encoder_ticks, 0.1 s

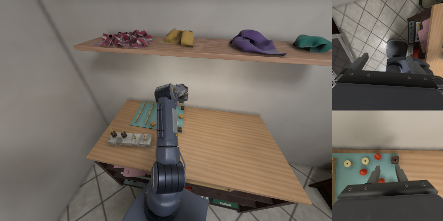R joints 55 45 -40 59 41 38 -29, 239 -848 934, 16 -44 -88, -93 -36 1, 43. L joints -12 3 6 77 -20 105 13, 371 246 1285, 0 0 -100, 0 -100 0, 110. Torso joints 558. Base. Head -64 43. Camera 8 -75 1576, 32 -65 -69, -90 -44 0
2675,2559,1589,2719,2513,2485,1720,43,1914,2079,2111,2929,1820,3244,2195,110,558,0,0,2048,1319,2541

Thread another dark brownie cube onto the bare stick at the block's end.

2741,2641,1610,2620,2541,2476,1743,43,1914,2079,2111,2929,1820,3244,2195,110,558,0,0,2048,1319,2541
